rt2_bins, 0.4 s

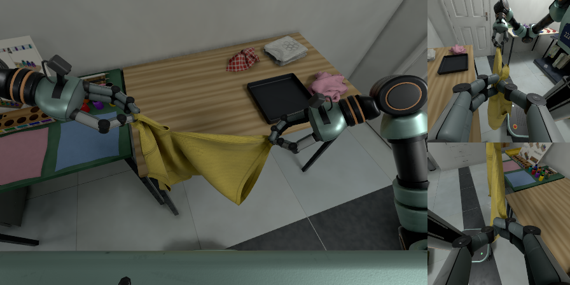R 393 -148 1138, -1 79 -62, 100 1 0, 0, tips 0 -3 142, 12 -1 142, -12 7 145. L 390 169 1230, 1 -88 -47, -100 -1 0, 0, tips 0 5 143, 12 -7 145, -12 -7 145. Base. Head 0 57. Camera 123 0 1547, 54 0 -84, 0 -100 0

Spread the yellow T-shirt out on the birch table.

0 128 128 127 128 128 128 255 128 128 128 128 128 128 128 128 128 127 128 128 128 128 128 255 128 128 128 128 128 128 128 128 128 128 128 128 128 128
